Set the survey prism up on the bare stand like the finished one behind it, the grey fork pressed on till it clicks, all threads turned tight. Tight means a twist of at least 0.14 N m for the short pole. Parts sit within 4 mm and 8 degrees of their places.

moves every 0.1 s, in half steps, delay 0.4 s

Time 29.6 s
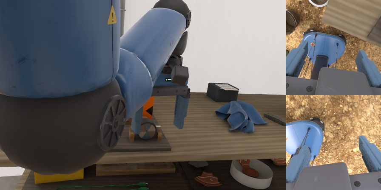C517 R512554365500600500592500539094e485517293 L399533372500600500592500539094e390499297

hold
B503500500
B510501500
B518502500
B523503500
B524503500
B520502500
B512501500
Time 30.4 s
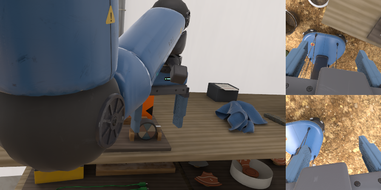C517 R511554367500600500592500539094e484517294 L399532374500600500592500539094e389499299

hold
hold
hold
hold
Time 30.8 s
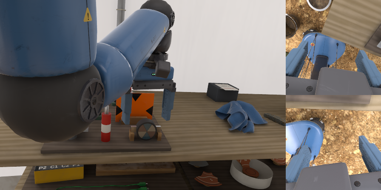C517 R505554377500600500592500539094e479517303 L392534384500600499592500539094e384499307

hold
hold
hold
hold
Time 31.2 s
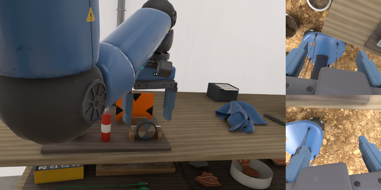C517 R506554375500600500592500539094e479517304 L394532382500600500592500539094e384499308

hold
hold
R477498520500486500460
R451498544500474500460
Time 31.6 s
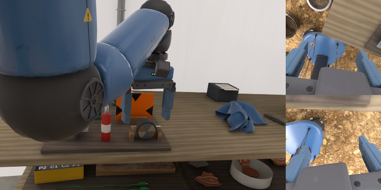C517 R505554377500600500592500539094e479517304 L393533384500600500592500539094e384499308

R439500556500468500460
R436500559500464500460
R434498557500462500471
R435496555500464500500
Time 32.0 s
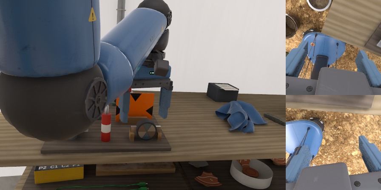C517 R502554379500600500589500546093e479517305 L394533383500600500592500539094e384499308

R440496551501466502500
R447498545501470502500
R469500528501482502500
hold
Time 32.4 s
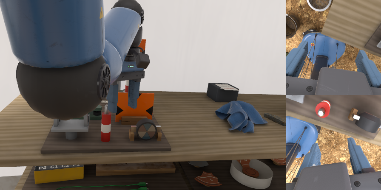C517 R488554392501600500573500568054e479515314 L393533383500600500592500539094e384499308

R500498500
R501498498
hold
hold
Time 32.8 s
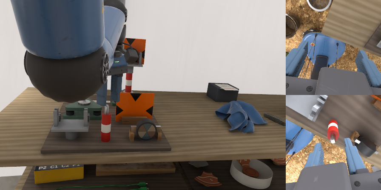C517 R479553400500600499560500580042e477513322 L393533383500600500592500539094e384499308

R495512504
R492526507501500498500
R495538504
R498548501
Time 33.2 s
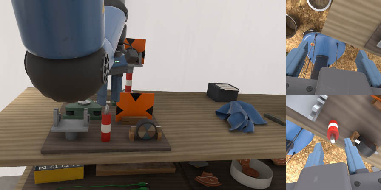C517 R479553400500600500560500580042e477513322 L393533383500600500592500539094e384499308

R500552500
R500548500501500502474
R499536498
R500522500
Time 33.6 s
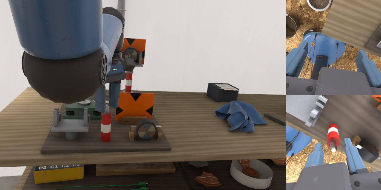C517 R478560401501600500560499580042e477514322 L393533383500600500592500539094e384499308

hold
hold
hold
hold
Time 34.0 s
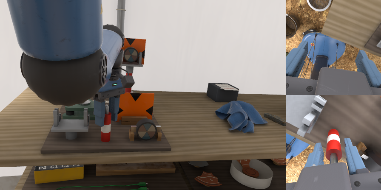C517 R478569401500600500560500580042e477514321 L393533383500600500592500539094e384499308

hold
hold
hold
hold
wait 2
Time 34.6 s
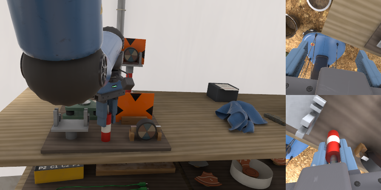C517 R478570401500600500560500580026e477514321 L393533383500600500592500539094e384499308

R500478500
R497460503500498500500
R485452521500486500500
R473454542500472500500
R461462560500466500500
R456472569500464500500
R455476574500464500500
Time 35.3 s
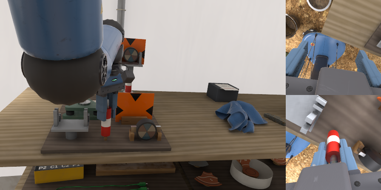C517 R477565402500600500558500581026e477514321 L393533383500600500592500539094e384499308

R455478574502466499500
R455476572502466499500
R454476570502464499500
R456476569501464502500
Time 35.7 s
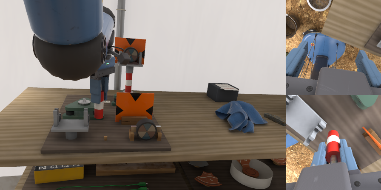C517 R469557415500600500535500594026e474509334 L393533383500600500592500539094e384499308

R456482569501466502500
R463496563502470499500
R469510551502474499500
R483508528502484499500
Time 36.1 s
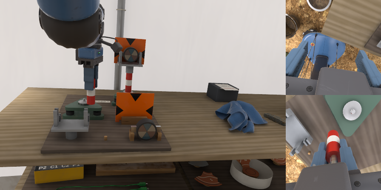C517 R458552431500600500508500600026e470499350 L393533383500600500592500539094e384499308

hold
hold
hold
hold
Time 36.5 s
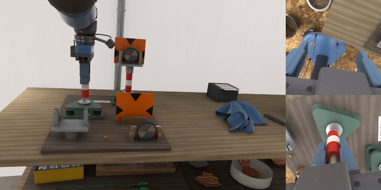C517 R451552444500600500487500599026e465486364 L393533383500600500592500539094e384499308

hold
hold
R500500500
hold
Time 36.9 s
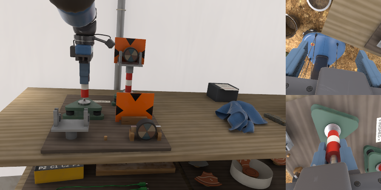C517 R451552444500600501486499599026e464484365 L393533383500600500592500539094e384499308

hold
R499500498499500502500
R499504496
R499514498
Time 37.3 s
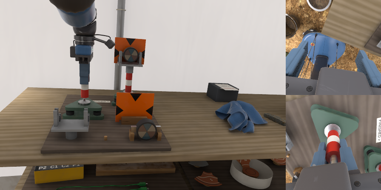C517 R451553444500600501486499599026e464484365 L393533383500600500592500539094e384499308

R499522498
R500514500
hold
hold
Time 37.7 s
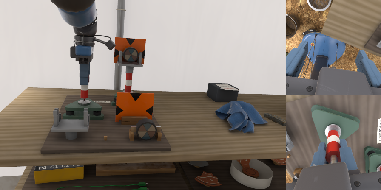C517 R451554444499600500486500599026e465484366 L393533383500600500592500539094e384499308

hold
R500504500500544500500
R499504498500590500500
R499504498500606500500
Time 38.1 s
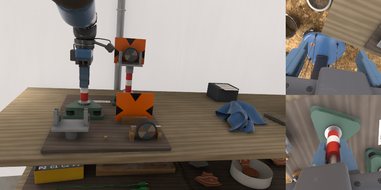C517 R451556444499600500486499599026e464483366 L393533383500600500592500539094e384499308

R499504498498606501500
R499504498498606501500
R499504498500606500500
R499504498500606500500
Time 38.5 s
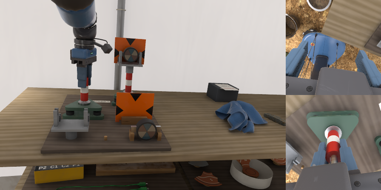C517 R451556444500600501529499596026e464484366 L393533383500600500592500539094e384499308

R499504498498606501500
R499504498498608501500
R499504498498608501500
R499504498498606501500
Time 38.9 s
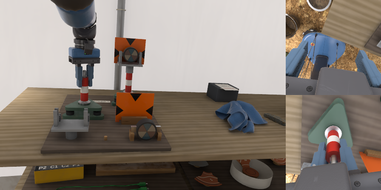C517 R451556444500600501589500546026e464484366 L393533383500600500592500539094e384499308

R498504501498606501500
R498504501498606501500
R498504501499606502500
R500504500499606502500
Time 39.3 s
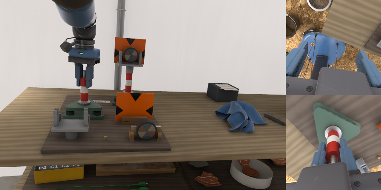C517 R451556444501600500595500468026e464483366 L393533383500600500592500539094e384499308

R500504500498606501500
R498504501498608501500
R498504501499608502500
R500504500499606502500
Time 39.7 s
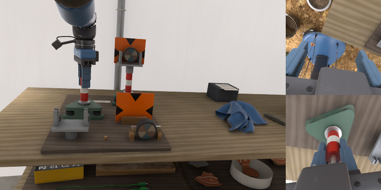C517 R451556444501600500543500410026e464482367 L393533383500600500592500539094e384499308

R500504500499606502500
R500504500499606502500
R500506500499600502510
R500506500501566502508
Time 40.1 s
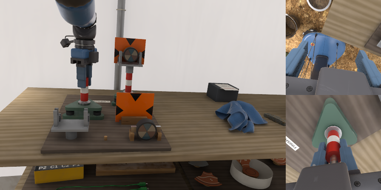C517 R451556444500600500464500407026e464482367 L393533383500600500592500539094e384499308

R500506500501530502500
hold
hold
hold
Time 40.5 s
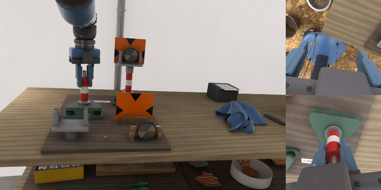C517 R451556444500600500411500455026e464482367 L393533383500600500592500539094e384499308

R500498500
hold
hold
R500498500
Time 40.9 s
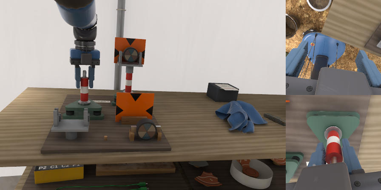C517 R451557444499600500408499462034e464483367 L393533383500600500592500539094e384499308

R500498500500492500500
R500498500500454500500
R500498500500414500500
R500496500500394500500
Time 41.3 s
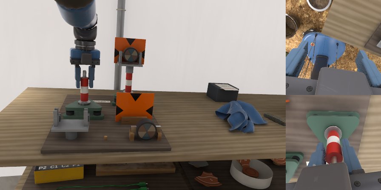C517 R451557444499600500408499462034e464483367 L393533383500600500592500539094e384499308

R499496498502390499500
R499496498502390499500
R499498498500392500500
R500498500501392502500
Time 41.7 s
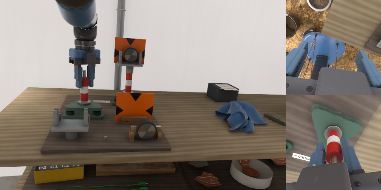C517 R451556444499600499433499426034e464482367 L393533383500600500592500539094e384499308

R500500500501390502500
R500500500500390500500
R500498500502392499500
R499498498502392499500
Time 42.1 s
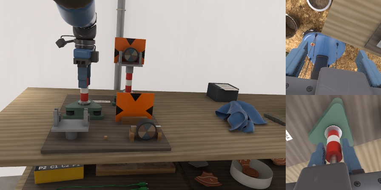C517 R450556444500600500511500401034e464483367 L393533383500600500592500539094e384499308

R501500498500390500500
R500500500500390500500
R500500500500392500500
R500500500500390500500
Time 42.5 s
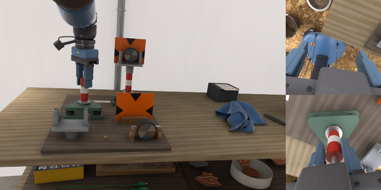C517 R450556444500600500581501441034e464483366 L393533383500600500592500539094e384499308

R500498500500390500500
R500498500500390500500
R499500498501390502500
R499500498501392502500
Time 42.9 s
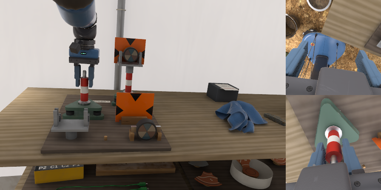C517 R450556444500600500598500521034e464483367 L393533383500600500592500539094e384499308

R502498499502392499500
R502498499502392499500
R499500498500390500500
R500500500500390500500
